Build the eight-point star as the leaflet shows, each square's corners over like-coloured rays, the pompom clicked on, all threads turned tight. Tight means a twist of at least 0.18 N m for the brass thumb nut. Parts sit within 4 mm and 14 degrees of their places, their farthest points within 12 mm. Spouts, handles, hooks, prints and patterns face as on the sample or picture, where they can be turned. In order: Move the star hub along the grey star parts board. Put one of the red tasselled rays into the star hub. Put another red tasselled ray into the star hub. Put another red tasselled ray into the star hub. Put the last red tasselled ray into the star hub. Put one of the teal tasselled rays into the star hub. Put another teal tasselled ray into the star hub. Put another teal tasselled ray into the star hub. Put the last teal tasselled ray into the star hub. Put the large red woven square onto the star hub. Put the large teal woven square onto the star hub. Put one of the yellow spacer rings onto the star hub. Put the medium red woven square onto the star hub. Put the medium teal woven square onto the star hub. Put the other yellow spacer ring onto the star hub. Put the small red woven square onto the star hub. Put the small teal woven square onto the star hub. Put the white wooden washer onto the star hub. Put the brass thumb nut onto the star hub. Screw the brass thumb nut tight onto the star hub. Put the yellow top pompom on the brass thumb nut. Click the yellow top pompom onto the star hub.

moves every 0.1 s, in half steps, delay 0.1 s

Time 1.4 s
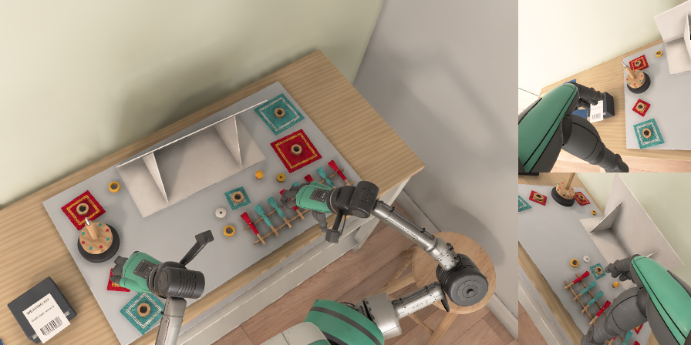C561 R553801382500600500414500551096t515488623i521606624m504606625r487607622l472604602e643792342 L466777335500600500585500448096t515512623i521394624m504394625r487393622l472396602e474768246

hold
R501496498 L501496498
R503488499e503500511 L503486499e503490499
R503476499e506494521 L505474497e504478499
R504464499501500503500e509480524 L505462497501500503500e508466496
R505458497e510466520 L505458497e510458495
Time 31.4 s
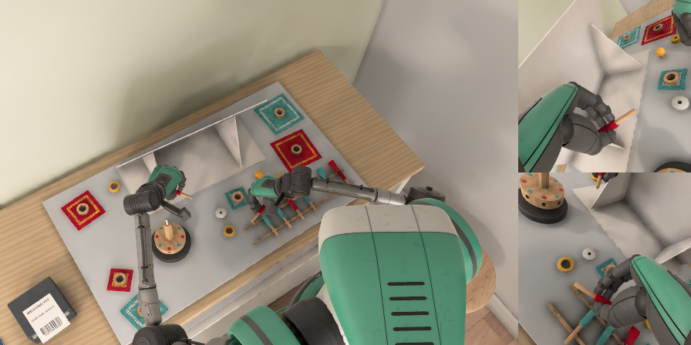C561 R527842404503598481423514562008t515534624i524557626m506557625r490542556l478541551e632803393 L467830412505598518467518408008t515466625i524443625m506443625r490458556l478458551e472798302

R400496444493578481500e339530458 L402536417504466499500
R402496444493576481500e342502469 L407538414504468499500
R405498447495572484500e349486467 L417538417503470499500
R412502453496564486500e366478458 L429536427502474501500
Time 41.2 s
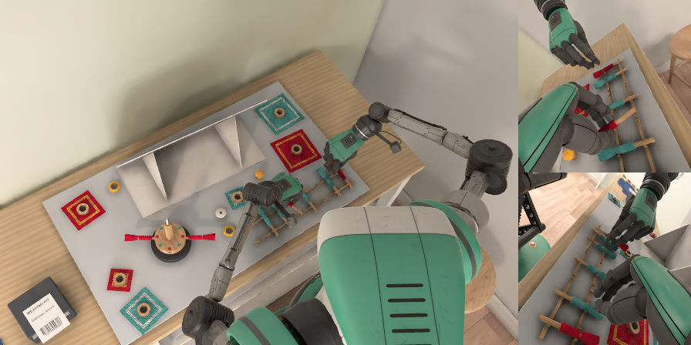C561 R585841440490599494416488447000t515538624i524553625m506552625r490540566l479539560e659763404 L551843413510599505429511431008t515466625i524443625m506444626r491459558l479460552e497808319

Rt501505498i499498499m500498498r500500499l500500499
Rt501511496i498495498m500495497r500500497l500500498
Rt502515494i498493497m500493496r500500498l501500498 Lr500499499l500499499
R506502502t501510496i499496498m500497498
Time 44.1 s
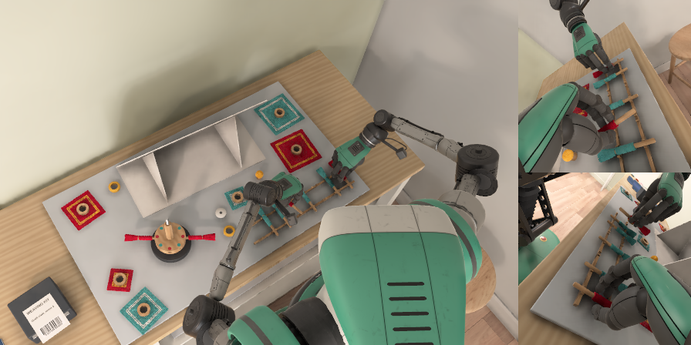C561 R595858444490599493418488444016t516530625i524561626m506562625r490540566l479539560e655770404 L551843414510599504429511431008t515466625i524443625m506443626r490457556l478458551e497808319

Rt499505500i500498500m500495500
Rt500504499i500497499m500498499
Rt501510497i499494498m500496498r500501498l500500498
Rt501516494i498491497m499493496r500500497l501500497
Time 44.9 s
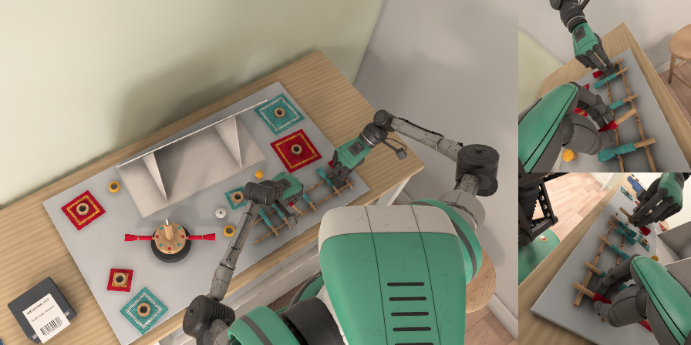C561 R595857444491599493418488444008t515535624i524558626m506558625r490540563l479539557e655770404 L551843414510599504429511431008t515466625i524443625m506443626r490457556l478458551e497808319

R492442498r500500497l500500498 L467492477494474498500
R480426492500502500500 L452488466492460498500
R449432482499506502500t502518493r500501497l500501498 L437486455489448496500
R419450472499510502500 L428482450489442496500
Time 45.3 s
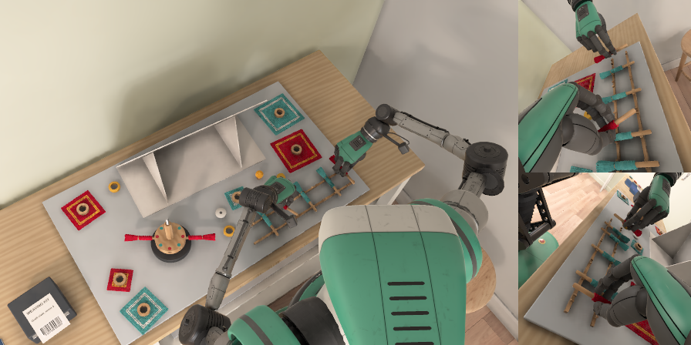C561 R593847443491599493418488444007t515535625i524557626m506558625r490540559l479540554e659766403 L545842410511599503442509419008t515466625i524443625m506443626r490457556l478458551e494810313

R394462465499514504500e491496508 L424482449487438496500
R380466460499516504500r499501499l500501499e483500514 L424484449487438496500
R377470457499516504500 L423486446487436496500
R376472455501514504500 L423486446486436498500
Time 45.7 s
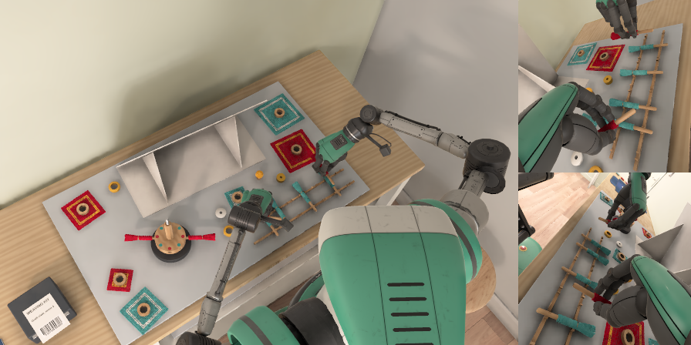C561 R574838437488599493413487452007t515535624i524557626m506558625r490541557l479541552e657764405 L530838399514599499481502402008t515466625i524443625m506443626r490457556l478458551e491813299

R376470455501516504500r500501499l500501499 L423488446484438497500
R375468457501516504500 L424492447484438497500
R377468457499516504500e441514528 L423496446487438496500
R375470459499516504500e432512529 L422500448487436496500
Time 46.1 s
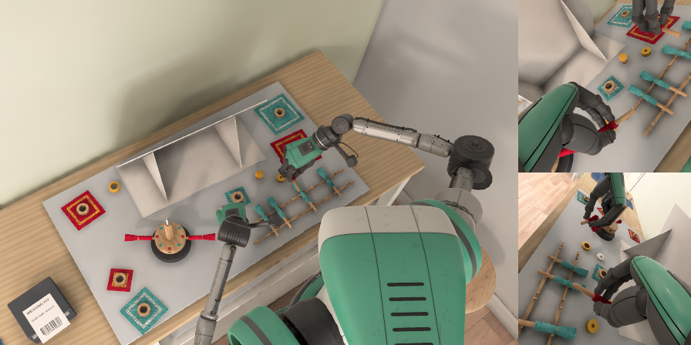C561 R548832428486599494409485461007t515535624i524557626m506558625r490542556l478542551e649768409 L514836388518598497525492403008t515466625i524443625m506443626r490457556l478458551e491815288

R374476460501516504500e422512528 L423504446484436497500
R371486464501518504500 L423506446484438497500
R371496470501518504500 L423508446484438497500
R370506474499518504500 L423512446487438496500
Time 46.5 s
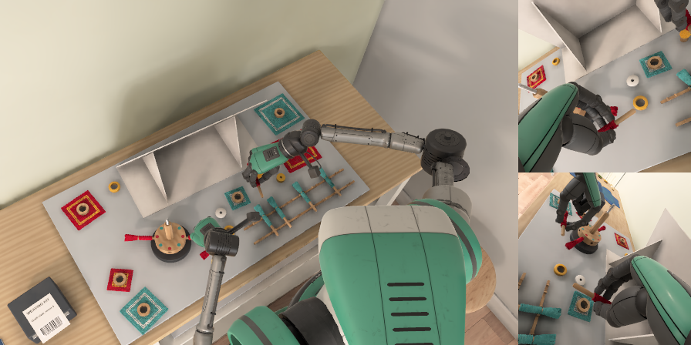C561 R522828420483598495406482472007t515535624i524557626m506558625r490542556l478542551e633771415 L499836378522597497563483425008t515466625i524443625m506443626r490457556l478458551e492815281

R370518480499516504500 L423514446487436496500
R370530486501516504500e382520494 L423516444484436497500
R372540493501518504500 L424516447484438497500
R375546498501518503500 L428516450485440495500
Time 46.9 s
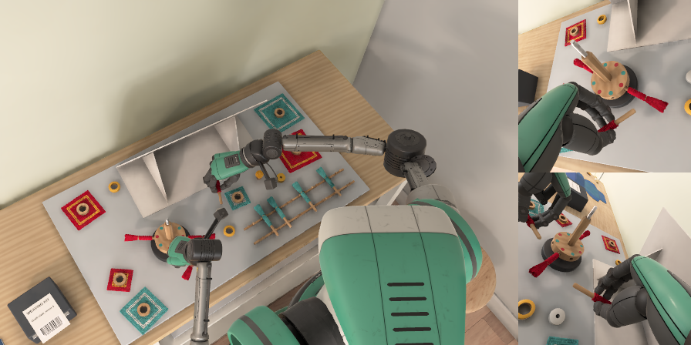C561 R496830415480598496404480482007t515535624i524557626m506558625r490542556l478542551e611776416 L483839367526596499589475461008t515466625i524443625m506443626r490457556l478458551e494815277

R383548499501516503500 L438518457489450496500
R396548497501514503500 L451522470490460497500
R427550494501510503500 L468532488494474500500
R458554487501506503500 L484538503496486501500
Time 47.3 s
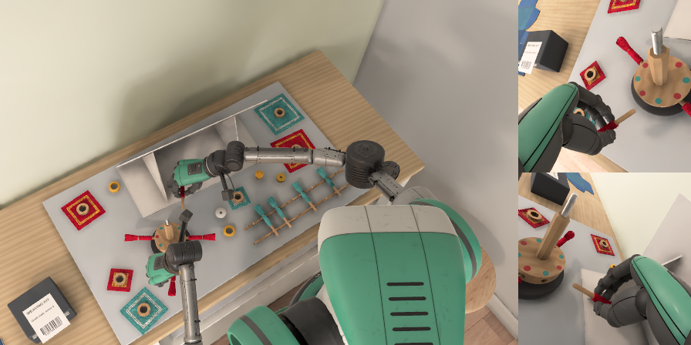C561 R471839414478598498403478493007t515535624i524557626m506558625r490542556l478542551e586780408 L470843358529596501596471497008t515466625i524443625m506443626r490457556l478458551e496816277

R485550487 L494534511
R497540489 L501524511
R502522494 L502512507
hold
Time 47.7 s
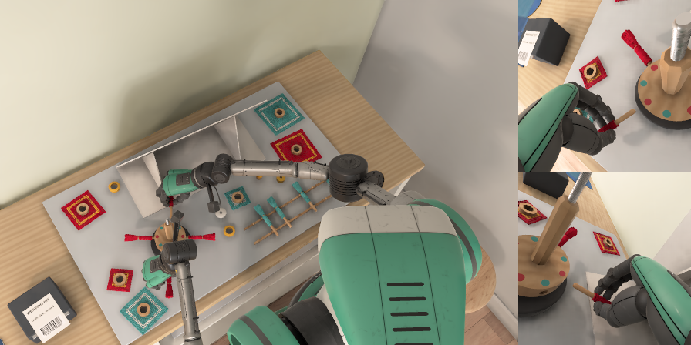C561 R465848412477597499403477495007t515535624i524557626m506558625r490542556l478542551e579784402 L468849360529596501596471504008t515466625i524443625m506443626r490457556l478458551e497817279

hold
R502502501
R503500499500502500500 L500500500
R502498494498504499500 L498500508494502500500t501482494i498508497m500511494
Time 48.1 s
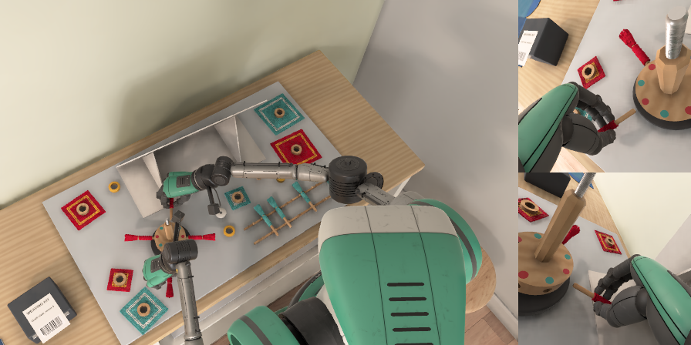C561 R465850411477597499403477495007t515535624i524557626m506558625r490542556l478542551e579785401 L468850360529596501596471504008t515466625i524443625m506443626r490457556l478458551e497817279

R502496486494504500500 L496498513490504499500
R503498484e505496506 L497496518490504499500
R503500484 L499498516
R502500486 L500498515
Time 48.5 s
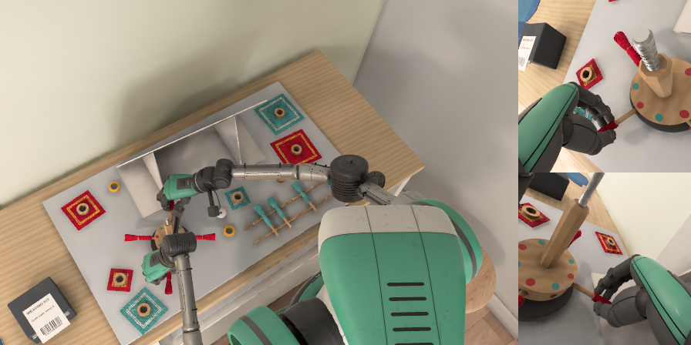C561 R466849409477597497403477498007t515535624i524557626m506558625r490542556l478542551e580785402 L467850362529595495596471503008t515466625i523443625m507444625r490457556l478458551e496816283

R502500488 L501500511
R500498492 L500498508
R499500496
Lt505482494i499507498m498510496
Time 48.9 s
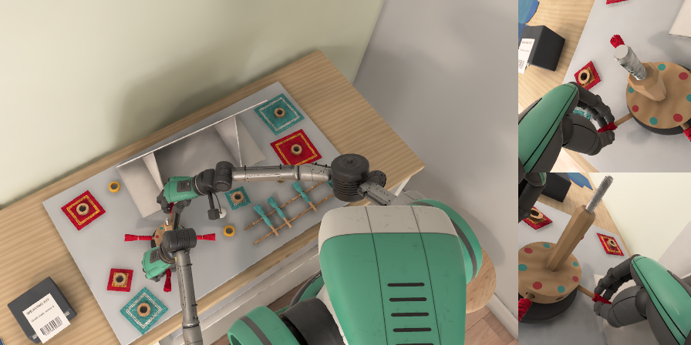C561 R466849407477597497403477498007t515535624i524557626m506558625r490542556l478542551e581784403 L467850364529595495596471503008t512466625i523443625m507444625r490457556l478458551e495816286

hold
L502500501
R499498504 L502498494
R498498512498498499500 L502498486
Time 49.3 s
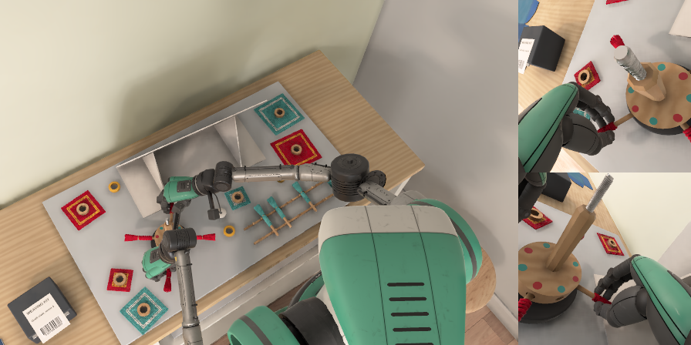C561 R466849407477597497403477498007t515535624i524557626m506558625r490542556l478542551e580784403 L467850364529595495596471503008t513466625i523443625m505444626r490457556l478458551e495816286

R498498520 L502498480502500501500
R500498521 L502498480
R500498513 L502500486
hold
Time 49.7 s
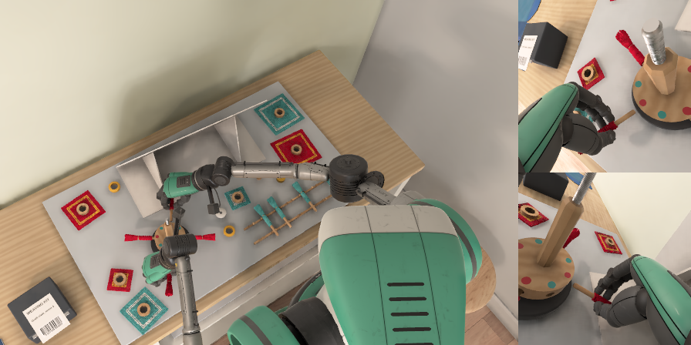C561 R466849410478597496403477498007t515535624i524557626m506558625r490542556l478542551e579784402 L467849361529596496596471503008t514467625i524443625m505444626r490457556l478458551e496816282

hold
hold
R498500493 L498498506506502500500t505481494i498508497m500510495
R498502487t503518494i497489496r500501500 L498496512513502500500
R499502483 L498498514
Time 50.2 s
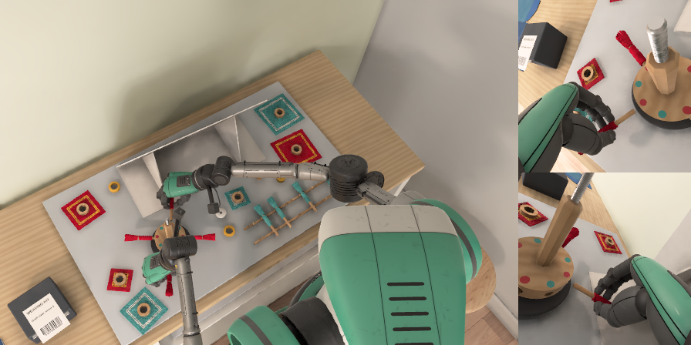C561 R465849410478597496403477498007t515535624i524557626m506558625r490542556l478542551e579784402 L467849361529596498596471501008t515467625i523443625m506445626r490457556l478458551e496816281

R500500485 L500498515506500500500
R502498488 L500500515
R501498490 L500500513t502481493m500509495
hold
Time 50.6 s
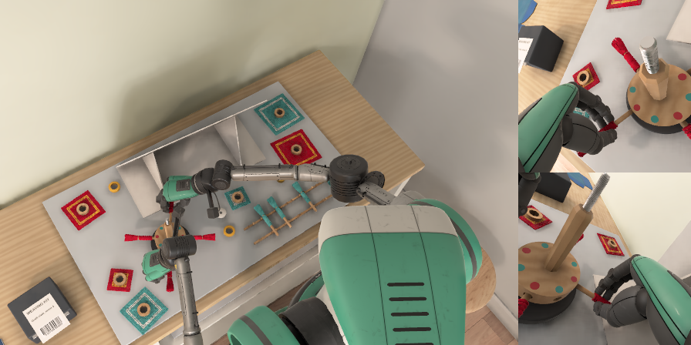C561 R465849407478597496403477498007t515535624i523557626m506557625r490543556l478542551e580784402 L467849364529596502596471500008t517466625i523443625m506445625r490457556l478458551e497817282

hold
hold
R500500485t504522492i499488495m500491496 L499498510t502478492i499509496m498511494
R501500477t505530487i498483493m500487493 L500498521t503470487i498514494m498514492
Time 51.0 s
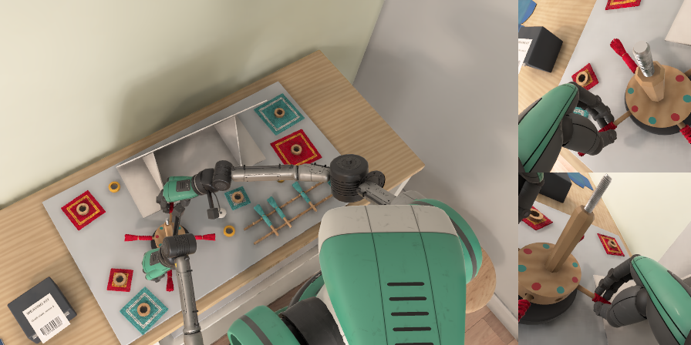C561 R466849407478597496403477498007t515535624i523557626m506557625r490543556l478542551e580784402 L467849364529596502596471500008t516466625i523443625m507445625r490457556l478458551e497817282

R500500466t506531486m500486493 L499498531t504469486m498515492
R499500468t503518491i498491496m499494497 L499500535t505468486
R499502468500498500500t502514494i498494497m499496498l501499501 L499500537501498503500m501515492
R500502475t499491503i500504502m500503503r500497510l501497509e501498503 L499500531t506471487m504515491
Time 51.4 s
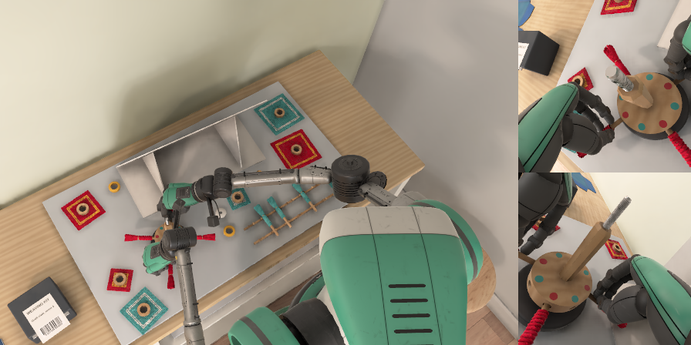C561 R466849401477597496403477498000t515545621i524551624m506550622r490543556l478542551e581785402 L467848370529596502596471500000t514458622i522449623m501449623r490457556l478458551e496817287

R500504481t500491503m501501503 L498506518500500500500t504485493i499504498m503504498
Rm500499502 Lt502493496i499504498m502501500r500500501l501501501
Rt501505499i499499499m500500499r500500501l500500501 Lt499509504i501497502m500495505r500503510l501503509
Rr500500498l500500498 Li501500502m501496505
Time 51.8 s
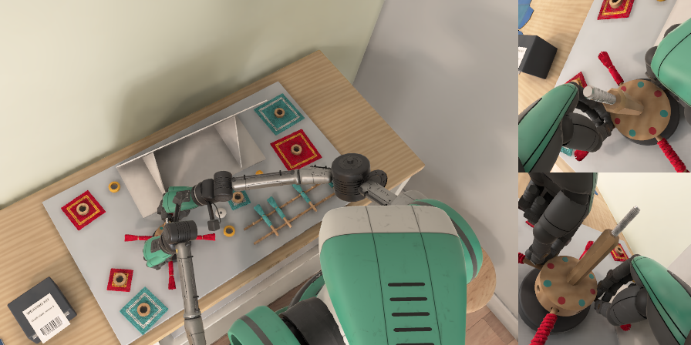C561 R466849399477597496403477497000t515537624i523553625m506551625r490540566l479539559e581784403 L467848373529596502596471501000t516455621i522447623m506454621r490457557l478459552e496816291

R499504496i500498499m500500499 Lt499510503i501494502m501486504r500501504l500501504
R498500499t501501500i501502501m500503501r500500499l500500499 L500500500t498512501i501487501m501477504r500500502l500500502
R497498501t500491500i501509501m500510501r500500501l500500501 L501498498t499513500i501482500m501474503
R497498501t500485501i501514501m500515501r500500502 Li501483500m500478503
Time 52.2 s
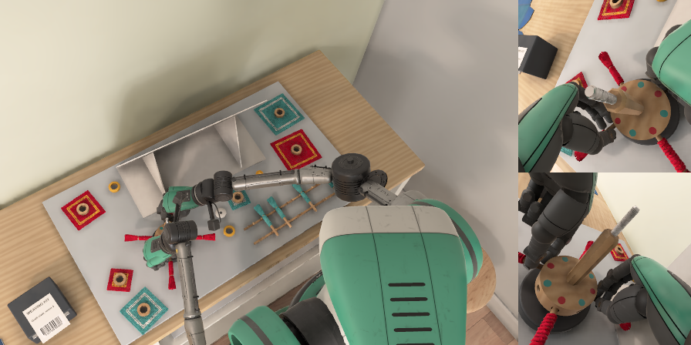C561 R466848399477597496403477497000t515541624i523554625m506554624r490540564l478539558e581784403 L467848372529596502596471501013t515468625i523439625m507439625r490460565l479461559e496816291

Rt500485501i501514501l501500502 Lm500495500
Rt500492501 L501498498i500501500m500503500
R499498502i500503500 Lm500505500
R500494508 L502502492500496500500i500505500
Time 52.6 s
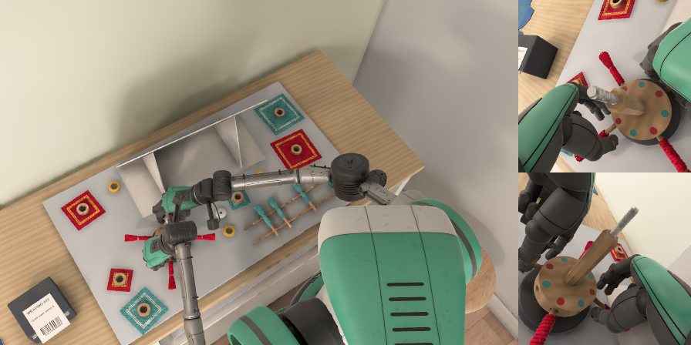C561 R466848399478597496403478497027t515526625i524568626m506567625r490540566l479539560e581784403 L467848372529596502596471500030t515474624i524429625m507430625r490460566l479461560e496816290

R502488515503500499500i499499499 L502506486498490499500e499500489
R503480524504500499500 L505508478498486499500e502502486
R504476526 L506508475498486499500
R503478524502500501500 L505510477498486499500
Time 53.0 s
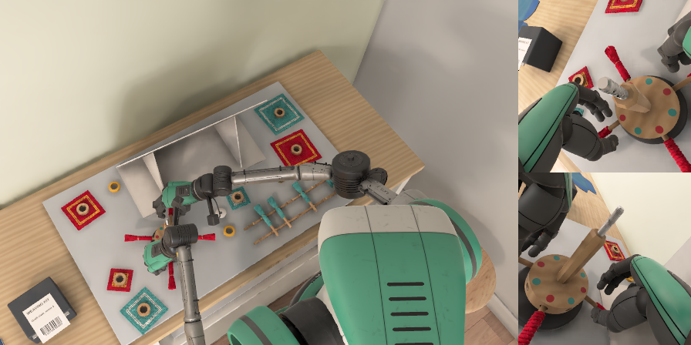C561 R466846402478598498403478496027t515526625i523567625m506567625r490540566l479539560e581783404 L467849369529596504595471507028t515475624i524432625m507432625r490460566l479461560e496817289

R502482520503498499500 L503506482498488499500
R501490511 L503504490
hold
L501500498
